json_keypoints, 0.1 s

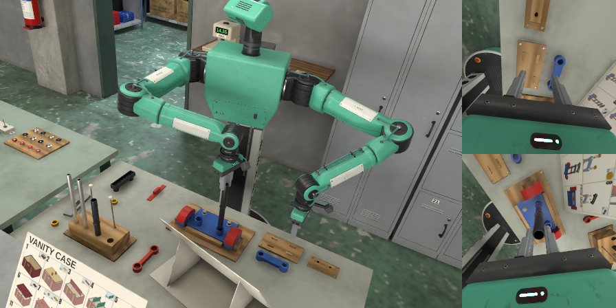R 476 50 289, 0 -1 -100, 89 -46 0, 21. L 466 340 152, 0 0 -100, 98 -22 0, 50. Base. Camera 1537 269 1141, -82 -16 -55, -26 96 10
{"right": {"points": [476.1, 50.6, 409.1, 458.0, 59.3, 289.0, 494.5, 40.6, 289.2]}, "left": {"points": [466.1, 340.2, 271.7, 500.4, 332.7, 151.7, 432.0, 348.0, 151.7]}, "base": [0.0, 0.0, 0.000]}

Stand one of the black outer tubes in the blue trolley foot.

{"right": {"points": [476.3, 50.4, 397.8, 467.5, 54.5, 277.8, 485.6, 45.2, 277.8]}, "left": {"points": [466.2, 340.0, 271.7, 500.6, 332.6, 151.7, 432.1, 347.8, 151.6]}}
